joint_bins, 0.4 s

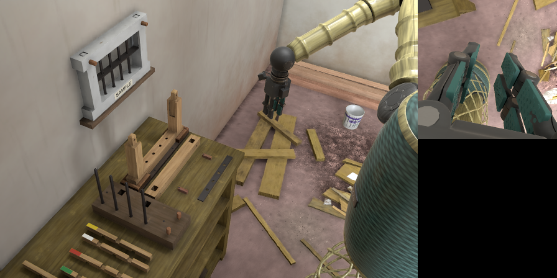R joints 34 108 124 132 87 65 78, 407 -545 213, 0 0 -100, -75 -66 1, 31. Torso joints 783. Base. Camera 489 704 1214, 9 -72 -69, -98 -17 4

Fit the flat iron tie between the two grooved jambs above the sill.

127 109 131 125 117 136 82 72 129 128 128 128
